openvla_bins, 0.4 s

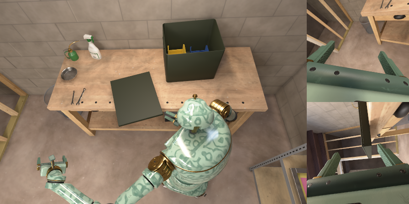R 104 100 1416, -89 -42 17, -2 41 91, 93. L -563 317 1019, -54 -26 80, 82 9 57, 110. Camera 1327, -6 -48 -87

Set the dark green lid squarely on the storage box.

117 128 145 146 92 149 196 128 128 128 128 128 128 255
